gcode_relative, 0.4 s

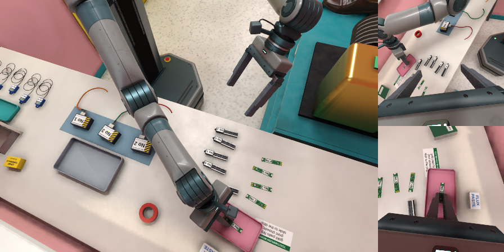R 783 -595 21, 44 -5 -89, -13 -99 -1, 13. L 648 -269 200, -22 -53 -82, -72 65 -22, 128. Camera 738 -625 787, -28 30 -91, 86 51 -9

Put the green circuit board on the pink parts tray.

T1 G91 G1 X0.2 Y-0.4 Z0.6 A0.0 B0.0 C0.0 S25.9
T2 G91 G1 X0.3 Y0.0 Z-0.2 A0.0 B0.0 C0.0 S128.0
